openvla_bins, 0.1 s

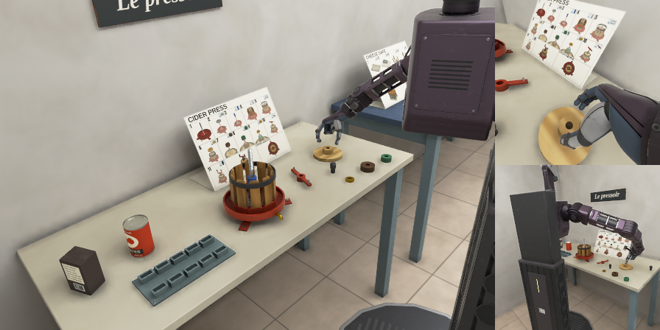R 298 -90 1431, -14 99 10, -88 -17 45, 53, tips 12 7 105, 20 72 105, 6 72 105, -8 33 56, -18 32 50. Base. Camera 670, -8 -88 -47

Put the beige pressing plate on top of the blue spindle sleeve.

128 128 128 128 128 128 168 128 128 128 128 128 128 128 128 128 128 128 128 128 128 128 128 128 128
